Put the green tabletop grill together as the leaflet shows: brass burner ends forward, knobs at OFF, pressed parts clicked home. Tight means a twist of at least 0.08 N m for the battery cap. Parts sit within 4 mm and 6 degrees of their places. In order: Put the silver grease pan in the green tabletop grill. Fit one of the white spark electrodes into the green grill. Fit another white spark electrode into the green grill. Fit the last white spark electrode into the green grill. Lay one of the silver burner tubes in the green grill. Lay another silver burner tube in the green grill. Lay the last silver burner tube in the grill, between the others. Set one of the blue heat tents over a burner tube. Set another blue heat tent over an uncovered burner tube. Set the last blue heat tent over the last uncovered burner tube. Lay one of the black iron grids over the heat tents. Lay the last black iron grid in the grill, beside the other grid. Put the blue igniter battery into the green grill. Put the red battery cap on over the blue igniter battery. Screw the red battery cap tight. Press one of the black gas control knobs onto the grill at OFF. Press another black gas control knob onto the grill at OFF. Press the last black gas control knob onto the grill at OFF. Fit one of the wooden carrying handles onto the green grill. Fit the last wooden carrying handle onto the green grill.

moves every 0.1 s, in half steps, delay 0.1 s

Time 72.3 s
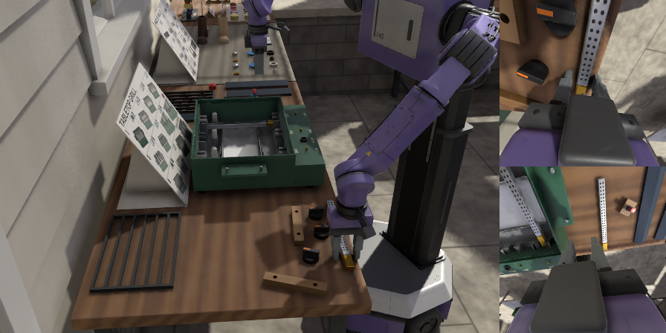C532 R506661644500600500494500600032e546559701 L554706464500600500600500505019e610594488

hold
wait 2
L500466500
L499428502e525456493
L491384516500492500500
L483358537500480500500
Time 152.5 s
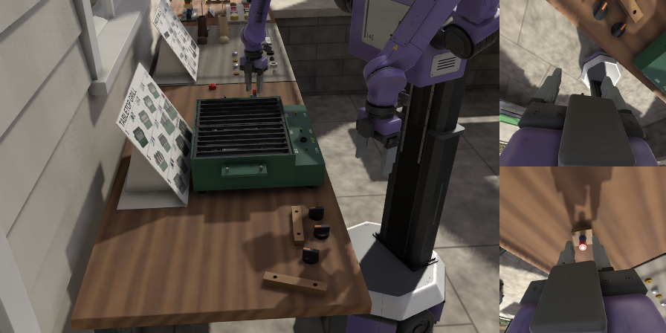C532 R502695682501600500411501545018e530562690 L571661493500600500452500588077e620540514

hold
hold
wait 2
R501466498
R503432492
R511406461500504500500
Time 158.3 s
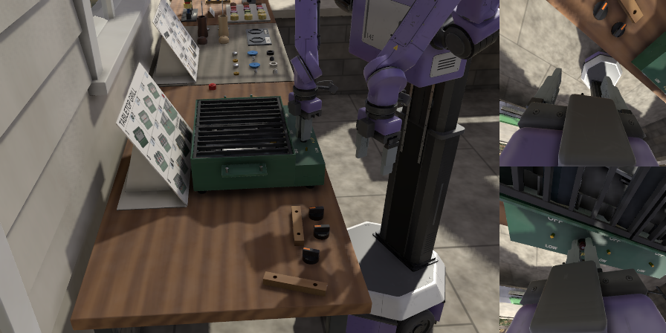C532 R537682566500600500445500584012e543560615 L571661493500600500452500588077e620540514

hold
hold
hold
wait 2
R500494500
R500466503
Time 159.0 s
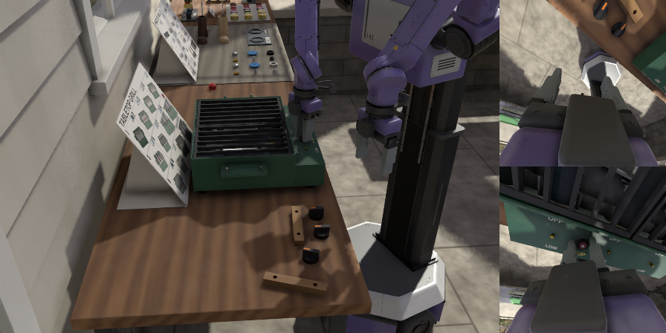C532 R537682566500600500445500584026e543560615 L571661493500600500452500588077e620540514

R497436508
R486420529500494500500
R469426559500488500500
R450452597500480500500
R433476627500476500526e459470611
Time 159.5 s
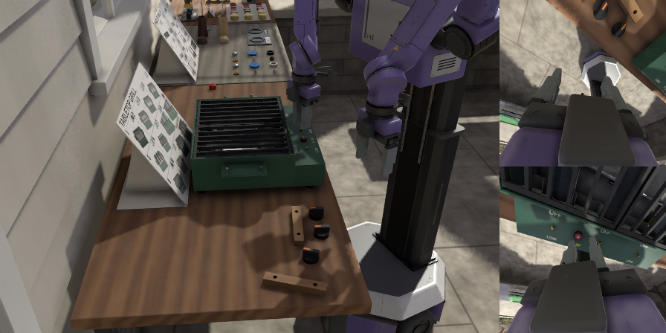C532 R535671569499600500443500582026e543552623 L571661493500600500452500588077e620540514

R423494644501472498500
R422502653501470498500
R420504655501470498500
R422504656502470501500e469504638
R421504657502470501500
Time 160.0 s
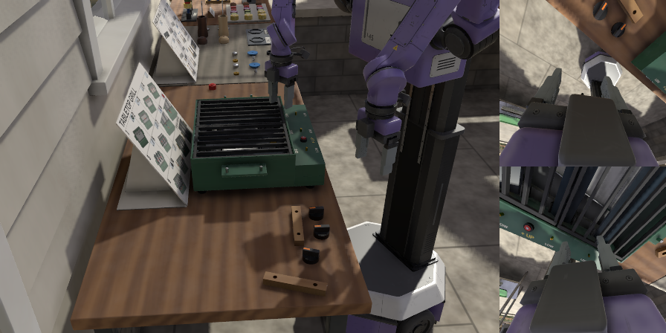C532 R519669600500600499427501568052e534548654 L571661493500600500452500588077e620540514

R421508657502468501500
R419512656502468501500
R419518656503468500500e500540636
R421522657503470500500e507548631
R421528657503470500500e511556624
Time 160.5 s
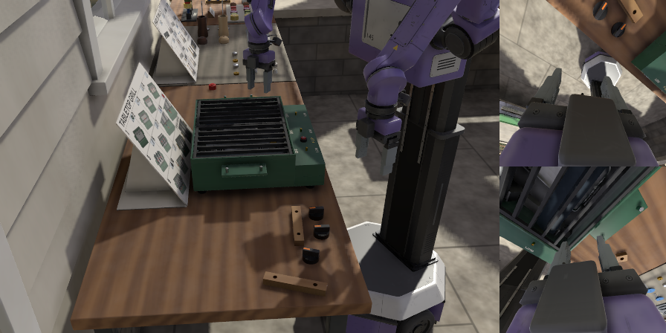C532 R503670632500600499414501551052e532554684 L571661493500600500452500588077e620541514

R421532657502470501500e515560612
R419534656503470502500e518564602
R419536656503470502500e519568590
R419536656503470502500e520572578
R421536657503470500500e518574567
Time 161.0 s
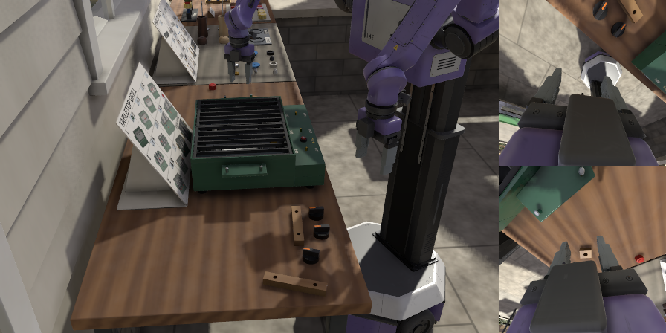C532 R488676660500600499406501533052e535565702 L571661493500600500452500588077e620540514

R421536657503470500500e513576557
R421534657503470500500e509582549
R419534656503470502500e504588540
R419536656503470502500
R425534655503472502500
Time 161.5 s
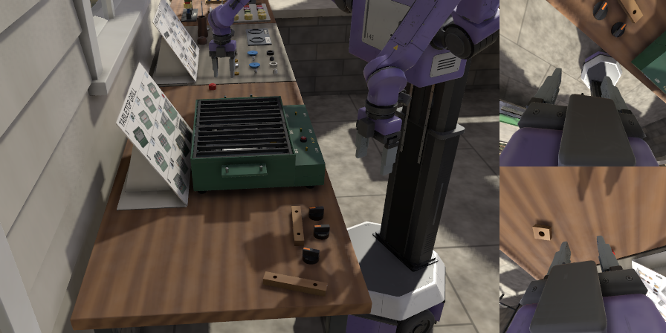C532 R472683691501600499401501512052e538582714 L571661493500600500452500588077e620540514

R435530638502476501500e466550483
R449522609502482501500
R466514567502488501500
R481506533
hold
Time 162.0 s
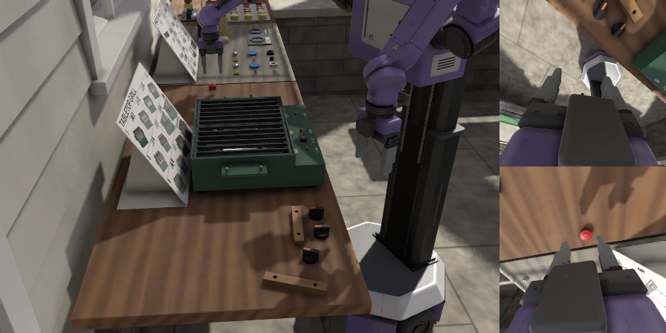C532 R460689716501600499400501495052e532593712 L571661493500600500452500588077e620540514

hold
hold
R499500502502500501500
hold
hold
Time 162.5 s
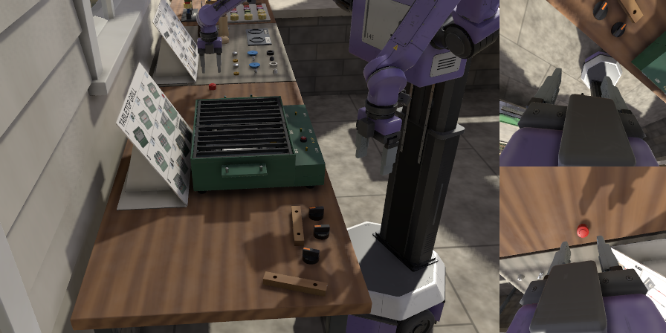C532 R459689717500600500400500494052e532593711 L571661493500600500452500588077e620540514

hold
R500530500
R500562500
R500588500
R498592499
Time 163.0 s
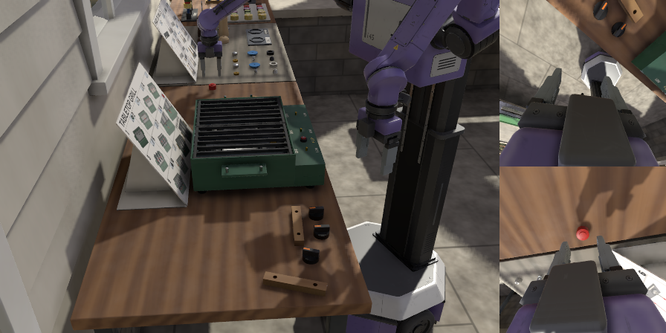C532 R459694717500600500400500495052e530594710 L571661493500600500452500588077e620540514

R498572499
R500546500
hold
hold
hold
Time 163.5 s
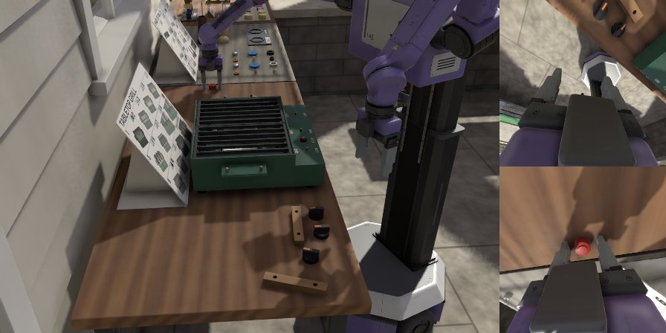C532 R459706717500600500400500494052e525601704 L571661493500600500452500588077e620540514

R500500500500500500460
R500500500500500500460
R500500500500500500460
hold
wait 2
R504468495500496500500
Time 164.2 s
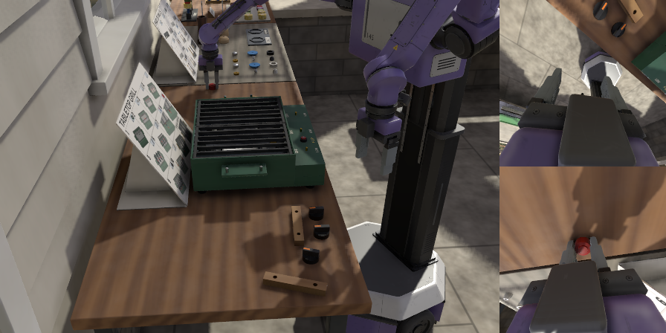C532 R459706717500600500400500494029e525601704 L571661493500600500452500588077e620540514

R510438483500490500500
R530420448500468500500e557452561
R552424407500446500500e574464571
R567434373500426500500e577492571
R572442352500414500500e559486548
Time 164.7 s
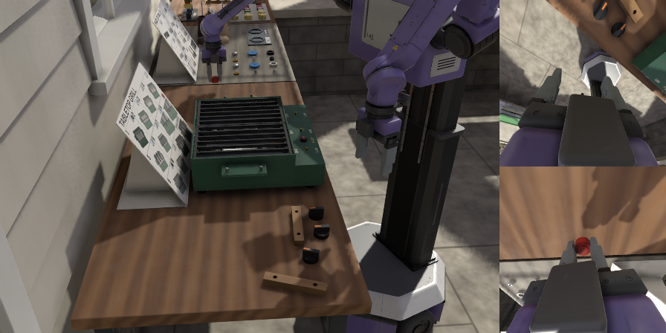C532 R465693706500600500405500470029e536594715 L571661493500600500452500588077e620540514

R575446345500410500500e525448510
R580448345500408500500e501414481
R583448350500410497500e494418474
R585450352500410497500e495440476
R585450352500410497500e490460476
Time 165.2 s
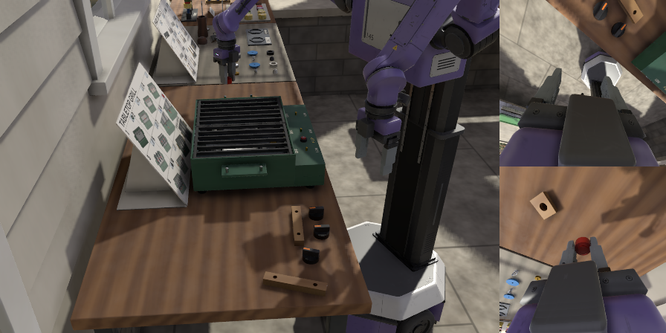C532 R479683677499600500436500423029e539584715 L571661493500600500452500588077e620540514

R583450350498410499500e484466471
R583450350500410497500e474468461
R582452349500408497500e464464447
R584458346501408498500e455462433
R585464344498408499500
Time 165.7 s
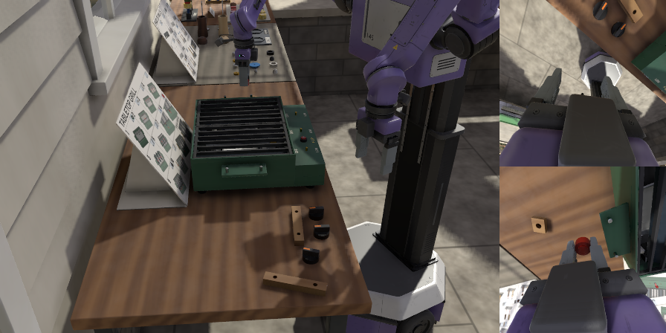C532 R496672644500600501501501400029e533574705 L571661493500600500452500588077e620540514

R586474343498406499500
R585482342498406499500
R586492340498406499500
R589498340498406496500e450492360
R590502338498404496500e457506358
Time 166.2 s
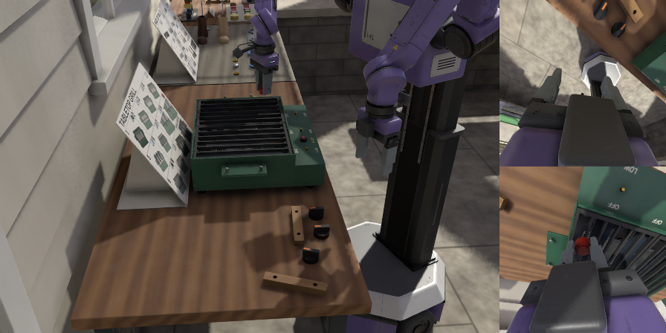C532 R511668615499600501556502417029e524567687 L571661493500600500452500588077e620540514

R590504338498404496500e465516354
R589504340497404498500e474524351
R589506340497406498500e484532351
R588518344497408498500e493548352
R581532357498416499500e497566364
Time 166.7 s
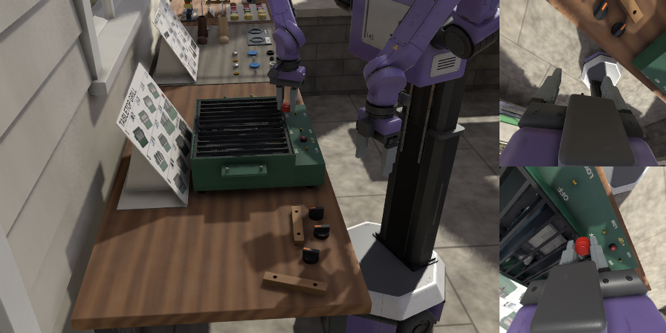C532 R528669583499600501595501470029e517569656 L571661493500600500452500588077e620540514

R563552392498436499500e497574394
R542562432497460498500
R522552466
hold
hold
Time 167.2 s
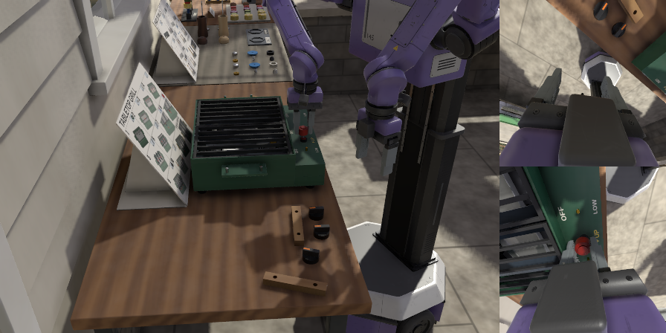C532 R537679566500600500600500505029e517582636 L571661493500600500452500588077e620540514

hold
hold
hold
hold
hold
hold
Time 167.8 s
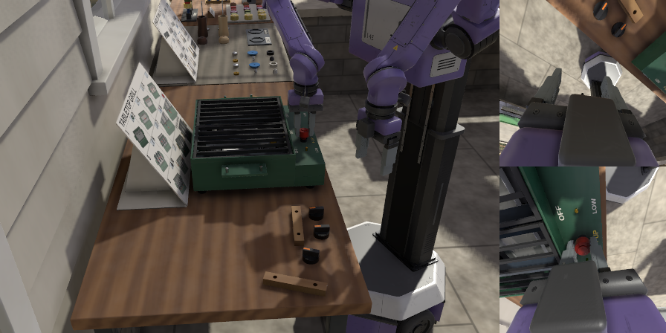C532 R538679566500600500600500505029e517582635 L571661493500600500452500588077e620540514

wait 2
R500506500
R500514500
R500520500
R500520500500508500500
R499514502500550500500
R497508500500598500500
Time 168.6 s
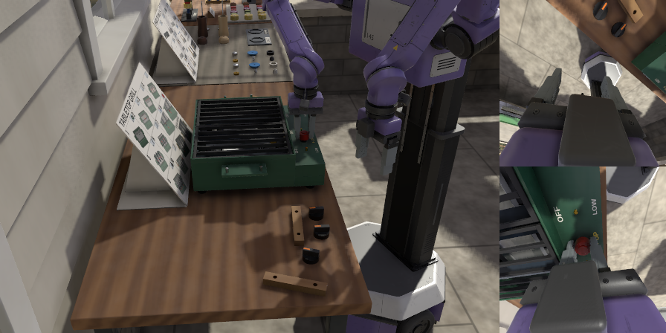C532 R538682565500600500600500505029e517583634 L571661493500600500452500588077e620540514

R498502499498634499500e522464476
R500502497500650500500
R501502498501654498500
R503502500498656499500
R503502500498658499500e542454466
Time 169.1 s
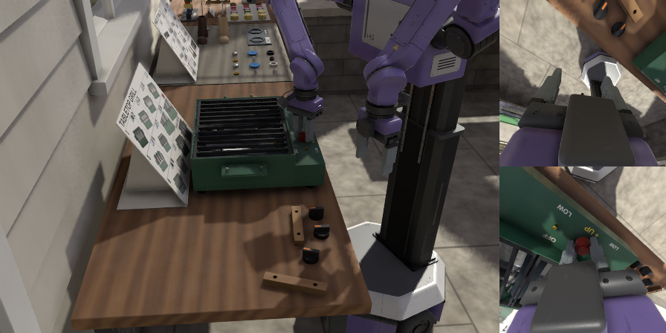C532 R537683566500600500561500421029e523574628 L571661493500600500452500588077e620540514

R503502502498658499500
R503502502498658499500
R500502503498656499500
R500502503501656498500
R499502502501656498500
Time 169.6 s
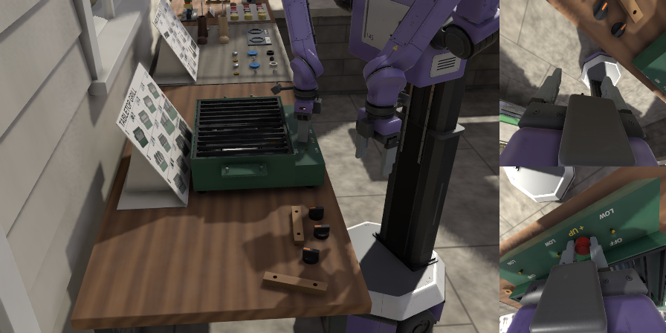C532 R537683566500600500466500406029e531566622 L571661493500600500452500588077e620540514

R499502502500658500500
R498502499500658500500e549480469
R500502500500658500500e531490481
R500502500501656498500e509498494
R500502500500656497500e501500498
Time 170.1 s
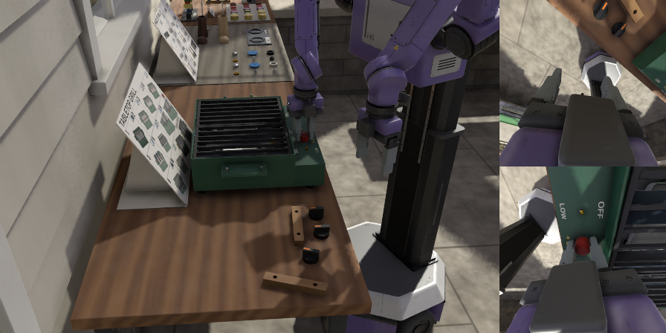C532 R538683566500600500400500501029e543560615 L571661493500600500452500588077e620540514

R500502500500656497500e500500500
R500502500500658497500e500500500
R500502500500658497500e500500500
R500502500498658499500e493502503
R500502500498656499500e493502503
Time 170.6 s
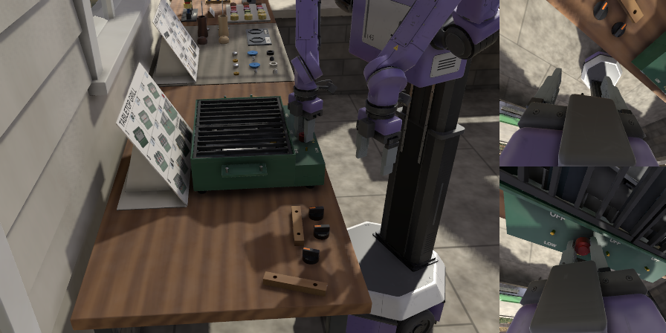C532 R538683566500600500447500585029e544560615 L571661493500600500452500588077e620540514

R500500500498656499500e496502502
R500500500498656499500e504498498
R500498500498658499500e514494495
R500494500498650499500e511492498
R500494500498608499500
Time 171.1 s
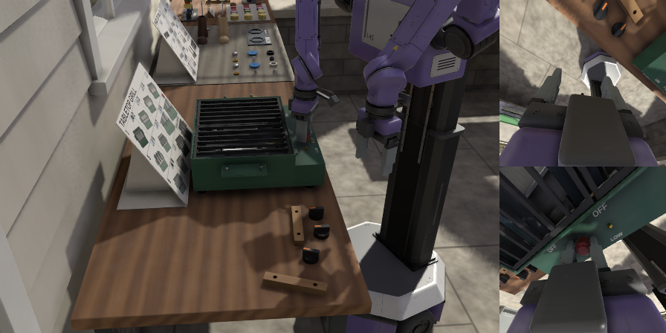C532 R538683566500600500553500585029e544560614 L571661493500600500452500588077e620540514

R500494500498560499500
hold
hold
hold
hold
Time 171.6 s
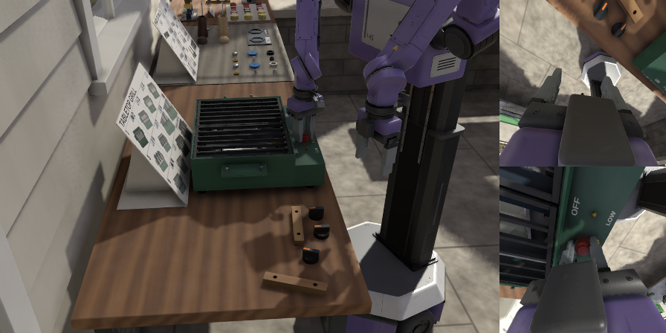C532 R538683566501600500586500551029e545559614 L571661493500600500452500588077e620540514

R500496500499450502510e477504515
R502498501499400502508
R502500501499362502500
R500506503500348500500e436532538
R499506502500346500500
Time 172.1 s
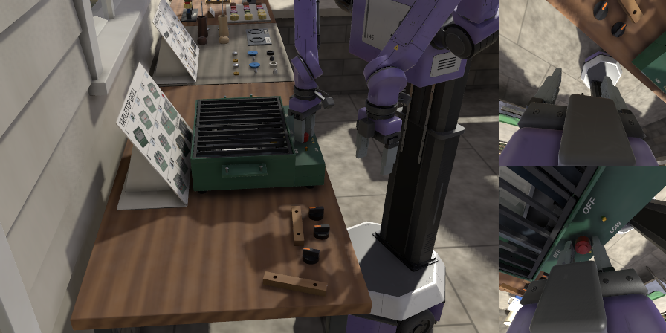C532 R538682566500600500557500582037e540561617 L571661493500600500452500588077e620540514

R498506499500344500500e434546541
R500502500499344502500
R500502500499344502500e442550539
R500500500499344502500
R500500500500344500500e450554538
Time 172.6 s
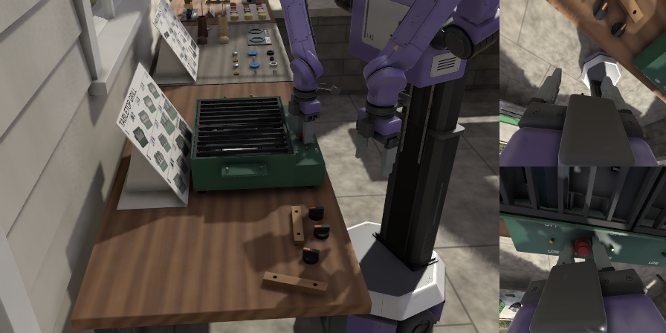C532 R538683566500600500452500588037e528569625 L571661493500600500452500588077e620540514

R500500500500344500500
R500500500500344500500e461552536
R500500500499344502500
R500500500499344502500e472552529
R500500500499344502500
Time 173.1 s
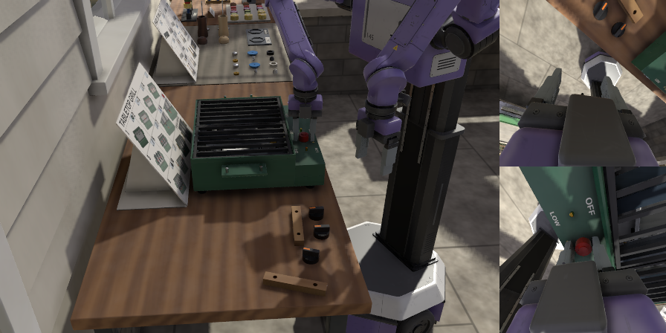C532 R538683566501600500401500485037e518582633 L571661493500600500452500588077e620540514

R500500500499344502500e478552524
R499500502499342502500
R499500502500342500500e484548518
R499500502500342500500e486546519
R500500500499344502500
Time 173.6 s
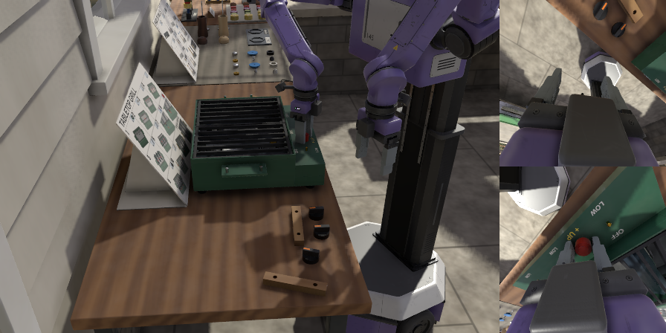C532 R538683566501600500470500405037e514591638 L571661493500600500452500588077e620540514

R500500500499344502500e490546517
R500500500499352502487
R500500500499392502500
R500500500
hold
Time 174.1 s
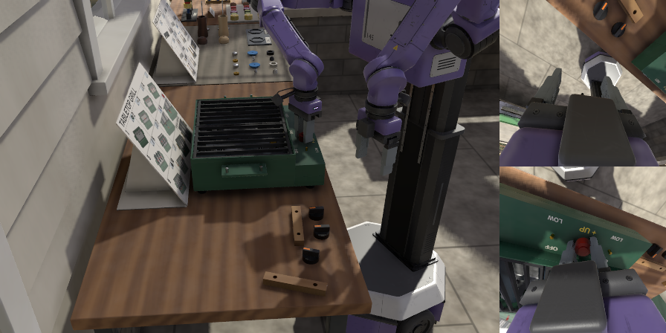C532 R538683566500600500562500422029e513598640 L571661493500600500452500588077e620540514

R500500500500504500500
R500500500500548500500e501490498
R500500500500596500500
R500500500500632500500e507466487
R500500500500650500500e508464486
